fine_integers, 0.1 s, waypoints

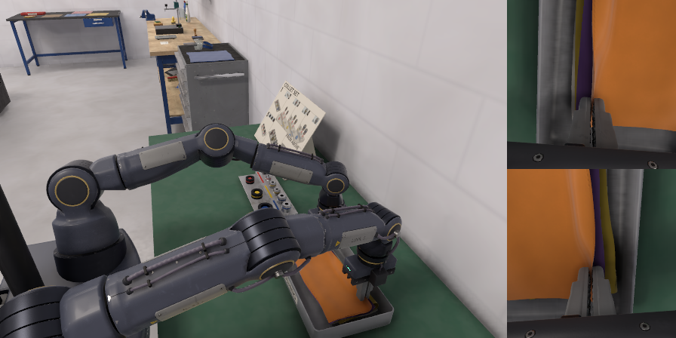R 681 -99 897, 0 0 -100, 100 3 0, 3. L 675 88 897, 0 0 -100, -100 -3 0, 2. Base. Camera 257 -574 1596, 25 82 -51, 96 -29 0
68097,-9940,89695,21845,22517,-1,263,67526,8800,89704,22517,-21903,2,233,0,0,0

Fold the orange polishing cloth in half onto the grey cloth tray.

68063,-9973,89772,21842,22517,3,2463,67459,8849,89706,22344,-22000,-86,2633,-1,-62,-1
